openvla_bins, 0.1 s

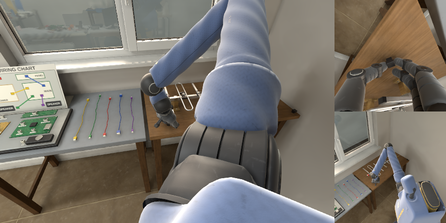R 12 59 899, 13 35 93, -76 -57 32, 14, tips 0 -19 177, 15 19 179, -15 16 178. Base. Head -63 40. Camera 653, 0 -76 -64

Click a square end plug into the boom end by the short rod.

128 128 128 128 128 128 21 128 128 128 128 128 128 128 126 128 128 128 128 128 128
